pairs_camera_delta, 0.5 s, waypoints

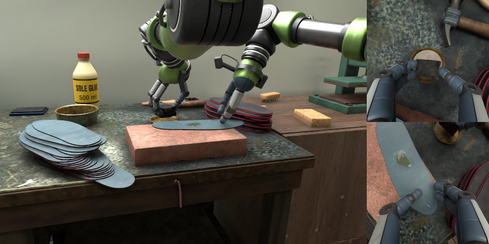R 107 -20 735, -37 78 50, 20 -46 86, 23, tips 0 -20 145, 12 20 147, -12 20 147. L -48 -44 846, -22 81 54, 82 -15 56, 40, tips 0 28 145, 12 -28 146, -12 -29 146. Camera 259, 2 -96 -30

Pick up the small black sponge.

R: position x=+0 y=+4 z=+1 rotation rx=-0.3 ry=+0.1 rz=-0.1 grip=+4 thumb thumb_x=+0 thumb_y=-4 thumb_z=+2 index index_x=+0 index_y=+0 index_z=+0 middle middle_x=+0 middle_y=+0 middle_z=+0 | L: position x=+44 y=-21 z=-101 rotation rx=-0.8 ry=+19.4 rz=+6.1 grip=-3 thumb thumb_x=+0 thumb_y=-2 thumb_z=+0 index index_x=+0 index_y=+1 index_z=+0 middle middle_x=+0 middle_y=+1 middle_z=+0
